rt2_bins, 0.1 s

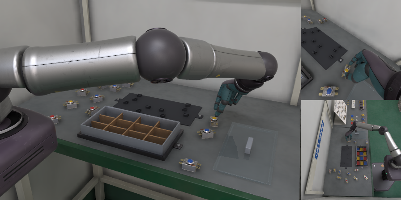R 555 -395 56, -9 33 -94, 97 26 0, 17, tips 15 24 125, 16 69 126, 6 43 74, -10 40 66, -21 39 59. Camera -325 -510 501, 84 33 -43, 37 -93 0

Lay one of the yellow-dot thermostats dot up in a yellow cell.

0 128 129 124 128 128 128 210 128 128 128 128 128 128 128 128 128 128 128 128 128 128 128
